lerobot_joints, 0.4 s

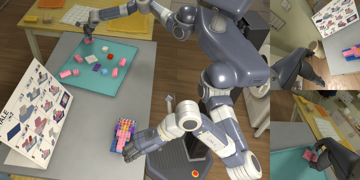R joints 53 89 -113 46 69 -58 76, 588 -588 53, 0 0 -100, 35 -93 0, 43, tips 15 18 124, 24 76 126, 6 75 125, -10 40 66, -22 39 60. L joints 89 81 -48 108 84 -96 13, 390 404 281, 0 0 -100, -100 0 0, 96, tips 15 12 123, 21 -106 124, 4 -106 125, -13 -107 122, -28 -104 102. Torso joints 548. Base. Camera 508 794 1034, -13 -66 -74, -99 13 5
{"right_j1.pos": 52.9, "right_j2.pos": 89.4, "right_j3.pos": -113.2, "right_j4.pos": 45.9, "right_j5.pos": 68.6, "right_j6.pos": -58.5, "right_j7.pos": 76.0, "right_grip.pos": 45, "right_thumb_x.pos": 15.2, "right_thumb_y.pos": 18.0, "right_thumb_z.pos": 124.0, "right_index_x.pos": 23.9, "right_index_y.pos": 76.0, "right_index_z.pos": 125.6, "right_middle_x.pos": 6.4, "right_middle_y.pos": 75.5, "right_middle_z.pos": 125.1, "right_ring_x.pos": -10.0, "right_ring_y.pos": 40.1, "right_ring_z.pos": 65.8, "right_little_x.pos": -21.6, "right_little_y.pos": 39.0, "right_little_z.pos": 59.7, "left_j1.pos": 89.4, "left_j2.pos": 80.9, "left_j3.pos": -48.3, "left_j4.pos": 108.4, "left_j5.pos": 84.2, "left_j6.pos": -96.5, "left_j7.pos": 12.9, "left_grip.pos": 100, "left_thumb_x.pos": 15.1, "left_thumb_y.pos": 12.0, "left_thumb_z.pos": 123.1, "left_index_x.pos": 21.1, "left_index_y.pos": -105.7, "left_index_z.pos": 124.2, "left_middle_x.pos": 4.0, "left_middle_y.pos": -106.2, "left_middle_z.pos": 125.3, "left_ring_x.pos": -12.5, "left_ring_y.pos": -106.9, "left_ring_z.pos": 121.5, "left_little_x.pos": -28.1, "left_little_y.pos": -104.4, "left_little_z.pos": 102.2, "t1.pos": 548.3, "forward.pos": 0.0, "left.pos": 0.0, "turn_left.pos": 0.0}

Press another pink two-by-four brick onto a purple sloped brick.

{"right_j1.pos": 51.9, "right_j2.pos": 87.3, "right_j3.pos": -115.0, "right_j4.pos": 44.1, "right_j5.pos": 68.3, "right_j6.pos": -56.3, "right_j7.pos": 77.0, "right_grip.pos": 45, "right_thumb_x.pos": 15.2, "right_thumb_y.pos": 18.2, "right_thumb_z.pos": 124.0, "right_index_x.pos": 23.9, "right_index_y.pos": 76.0, "right_index_z.pos": 125.6, "right_middle_x.pos": 6.3, "right_middle_y.pos": 75.5, "right_middle_z.pos": 125.1, "right_ring_x.pos": -10.1, "right_ring_y.pos": 40.3, "right_ring_z.pos": 65.1, "right_little_x.pos": -21.6, "right_little_y.pos": 39.7, "right_little_z.pos": 58.8, "left_j1.pos": 89.5, "left_j2.pos": 80.9, "left_j3.pos": -48.3, "left_j4.pos": 108.5, "left_j5.pos": 84.2, "left_j6.pos": -96.5, "left_j7.pos": 12.8, "left_grip.pos": 100, "left_thumb_x.pos": 15.1, "left_thumb_y.pos": 12.0, "left_thumb_z.pos": 123.1, "left_index_x.pos": 21.1, "left_index_y.pos": -105.7, "left_index_z.pos": 124.2, "left_middle_x.pos": 4.0, "left_middle_y.pos": -106.2, "left_middle_z.pos": 125.3, "left_ring_x.pos": -12.5, "left_ring_y.pos": -106.9, "left_ring_z.pos": 121.5, "left_little_x.pos": -28.1, "left_little_y.pos": -104.4, "left_little_z.pos": 102.2, "t1.pos": 548.5, "forward.pos": 0.0, "left.pos": 0.0, "turn_left.pos": 0.0}
